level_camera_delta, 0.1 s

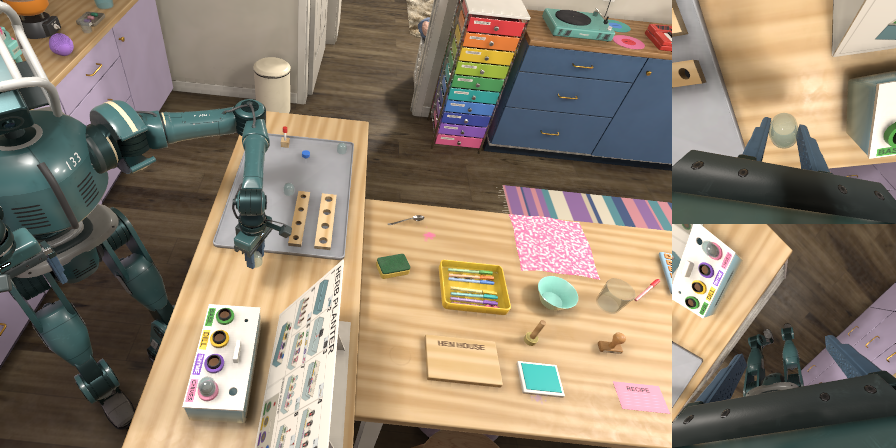R -491 706 460, 0 100 0, -67 0 -74, 110. L -147 974 783, -1 100 0, -42 -1 -91, 37. Base. Camera 1084, 5 72 69, 100 -7 0

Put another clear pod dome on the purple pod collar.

R500500500 L490487451500508500498 B500500500
